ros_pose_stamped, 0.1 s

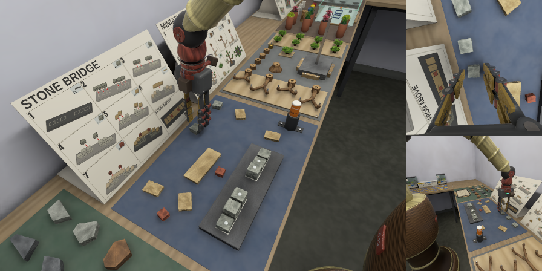R 729 -117 47, 1 0 -100, -99 13 -1, 43. Base. Camera 397 365 545, 39 -60 -70, -86 -51 -4
pose: {position: {x: 0.7294, y: -0.1173, z: 0.0470}, orientation: {x: -0.658, y: 0.753, z: -0.002, w: 0.002}}
gripper: {position: 0.0434}
base: {forward: 0.0000, left: 0.0000, turn_left: 0.000}

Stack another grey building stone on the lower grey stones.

pose: {position: {x: 0.7299, y: -0.1194, z: 0.0300}, orientation: {x: -0.658, y: 0.753, z: -0.002, w: 0.001}}
base: {forward: 0.0001, left: -0.0001, turn_left: 0.000}
